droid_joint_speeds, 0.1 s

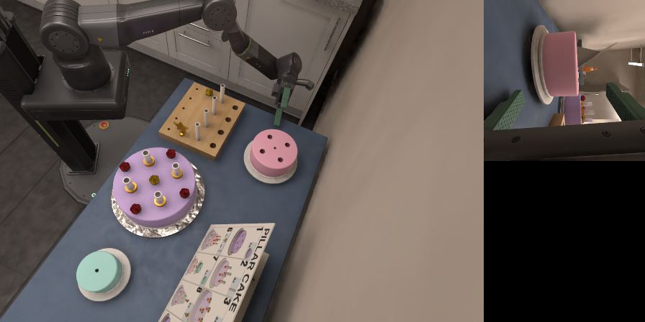R joints -6 89 42 -70 103 45, 703 -163 75, -29 -95 -11, -3 -10 99, 110. Torso joints 432. Base. Camera 427 -753 869, 14 46 -88, 99 -9 11

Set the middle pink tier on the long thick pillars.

[0.09, -0.05, 0.16, -0.04, -0.10, 0.08, 0.00, 0.000, 0.000, 0.000, 0.00]
